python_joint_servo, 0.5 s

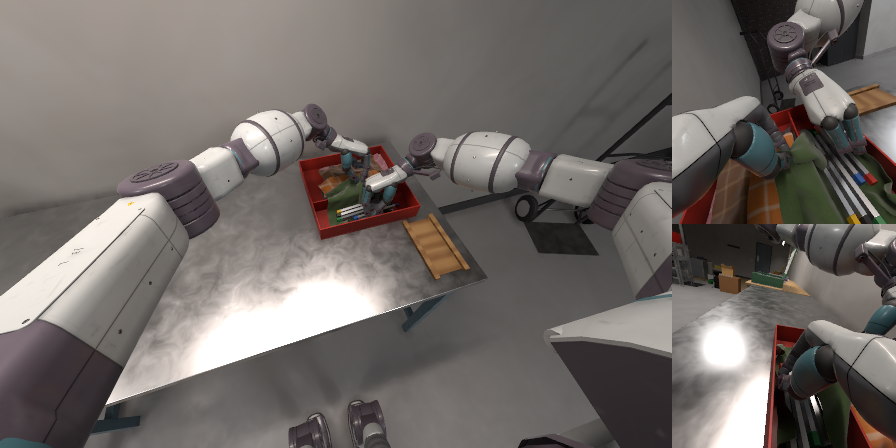R joints 76 57 -80 84 132 -63 -68, 609 -254 45, -32 27 -91, 22 95 21, 0, tips 22 52 152, 25 67 153, 9 56 79. L joints 88 1 -85 47 119 -60 -50, 743 -252 82, -30 -15 -94, -9 99 -13, 0, tips 20 -48 151, 25 -66 153, 8 -56 79. Torso joints 512. Base. Head -14 54. Camera 164 -18 673, 56 -14 -81, -25 -97 0
right.servo_j([1.326, 0.993, -1.402, 1.466, 2.300, -1.106, -1.188])
right.gripper.move(0.000)
right.move_thumb(0.022, 0.052, 0.152)
right.move_index(0.025, 0.067, 0.153)
right.move_middle(0.009, 0.056, 0.079)
left.servo_j([1.543, 0.020, -1.484, 0.816, 2.074, -1.043, -0.880])
left.gripper.move(0.000)
left.move_thumb(0.020, -0.048, 0.151)
left.move_index(0.025, -0.066, 0.153)
left.move_middle(0.008, -0.056, 0.079)
torso.move(0.512)
base.move(0.000, 0.000, 0.000)
head.move(-0.250, 0.951)

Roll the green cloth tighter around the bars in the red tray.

right.servo_j([1.329, 0.996, -1.399, 1.470, 2.300, -1.110, -1.182])
right.move_thumb(0.021, 0.049, 0.154)
right.move_index(0.024, 0.070, 0.155)
right.move_middle(0.009, 0.055, 0.093)
left.servo_j([1.542, 0.020, -1.484, 0.815, 2.074, -1.043, -0.881])
left.move_thumb(0.025, -0.075, 0.140)
left.move_index(0.030, -0.041, 0.141)
head.move(-0.248, 0.951)
